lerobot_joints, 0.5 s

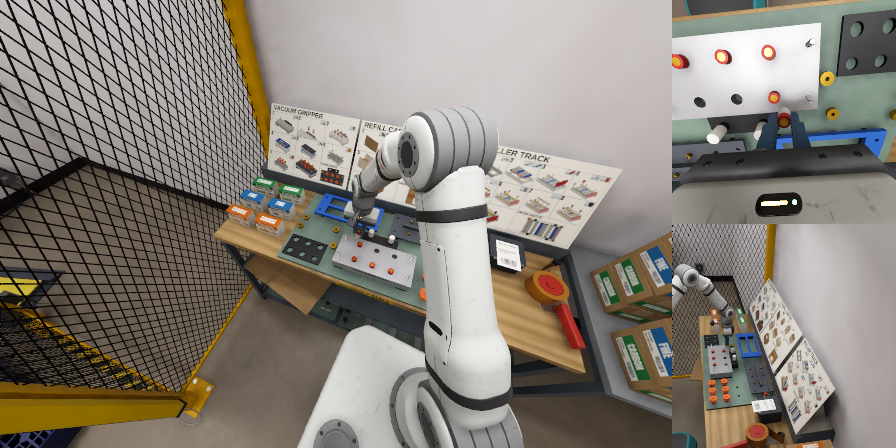R joints -39 39 105 1 36 33, 472 334 902, 0 0 -100, -10 99 0, 18. Torso joints 549. Base. Camera -9 185 1573, 55 28 -79, 46 -89 0
{"j1.pos": -38.9, "j2.pos": 39.5, "j3.pos": 104.9, "j4.pos": 0.6, "j5.pos": 35.6, "j6.pos": 32.6, "grip.pos": 17, "t1.pos": 548.9, "forward.pos": 0.0, "left.pos": 0.0, "turn_left.pos": 0.0}

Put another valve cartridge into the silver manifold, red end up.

{"j1.pos": -32.3, "j2.pos": 36.1, "j3.pos": 115.8, "j4.pos": 0.2, "j5.pos": 28.4, "j6.pos": 26.2, "grip.pos": 0, "t1.pos": 548.9, "forward.pos": 0.2, "left.pos": 0.0, "turn_left.pos": 0.0}
